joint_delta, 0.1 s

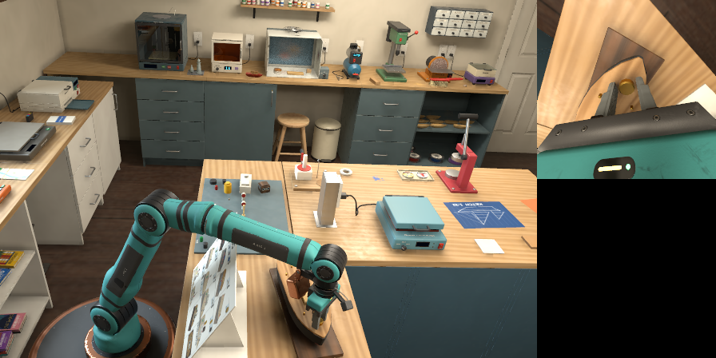R joints 24 19 74 0 86 -165, 785 -327 106, 0 0 -100, -64 -77 1, 33. Base. Camera 537 -1240 1127, 6 86 -51, 100 -4 6

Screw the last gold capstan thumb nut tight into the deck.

R500499500501501500487 B500500500
